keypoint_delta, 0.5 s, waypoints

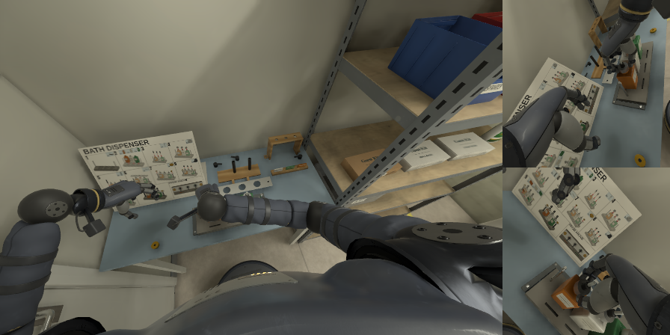R -161 596 247, 0 100 0, -48 0 88, 25, tips 14 26 124, 24 66 126, 6 65 125, -10 40 65, -21 39 59. L -351 523 215, 0 100 0, -52 0 -85, 62, tips 15 -8 125, 24 -85 125, 6 -85 125, -10 -40 66, -21 -39 60. Base. Camera 738, 0 82 58, 100 0 0

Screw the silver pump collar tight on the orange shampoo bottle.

R501501501492500514508500484t504533487i497482494m499485494r500500494l501500496 L501500501502499503497499496t500500500i500499500m500500500r500500499l500500500 B500500500
